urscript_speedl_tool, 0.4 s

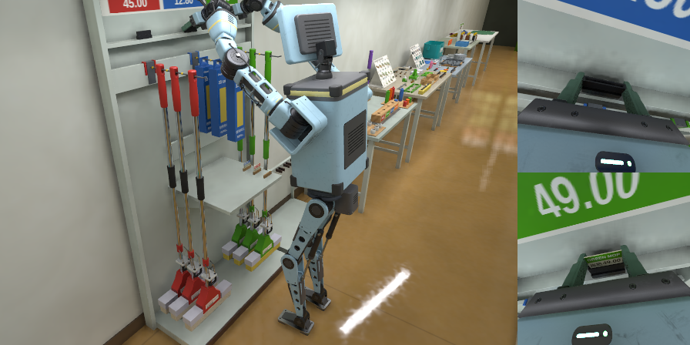R -162 175 2069, -76 37 54, 58 0 81, 59. L -318 206 1848, -72 45 52, 58 -1 81, 67. Base. Camera 961, 0 46 89, 100 0 0

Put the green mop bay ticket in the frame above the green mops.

speedl(in_tool([-0.002, 0.002, 0.001, 0.00, 0.01, 0.00]), a=5) # right
rq_move(78) # right
speedl(in_tool([0.005, 0.000, -0.002, 0.00, 0.03, 0.00]), a=5) # left
rq_move(63) # left
set_base([0.000, 0.000, 0.000])
